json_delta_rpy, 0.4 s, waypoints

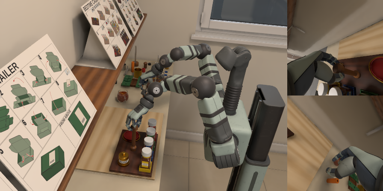R 461 -266 181, 0 0 -100, 99 -12 0, 14, tips 13 21 104, 13 58 105, 5 37 62, -8 34 55. L 468 71 161, -1 1 -100, -74 -67 0, 27, tips 13 -19 104, 20 -58 105, 5 -59 105, -9 -34 50. Base. Camera 321 1165 977, 9 -86 -51, -99 -14 6

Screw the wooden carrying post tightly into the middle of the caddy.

{"right": {"position": {"x": 0.2, "y": 0.3, "z": 0.0}, "thumb": {"thumb_x": -0.1, "thumb_y": 0.2, "thumb_z": 0.0}, "index": {"index_x": 0.0, "index_y": -0.6, "index_z": 0.0}, "middle": {"middle_x": -0.1, "middle_y": -0.6, "middle_z": -0.4}, "ring": {"ring_x": 0.0, "ring_y": 0.0, "ring_z": 0.1}}, "left": {"position": {"x": -0.8, "y": -0.2, "z": -1.7}, "rotation": {"roll": -0.5, "pitch": -0.1, "yaw": -45.9}, "grip": 0.14, "thumb": {"thumb_x": 2.1, "thumb_y": -26.3, "thumb_z": -8.9}, "index": {"index_x": -1.9, "index_y": 12.2, "index_z": -3.6}, "middle": {"middle_x": -1.0, "middle_y": 12.7, "middle_z": -4.5}, "ring": {"ring_x": 0.0, "ring_y": -1.2, "ring_z": -2.3}}, "base": {"forward": 0.2, "left": -0.1, "turn_left": 0.0}}
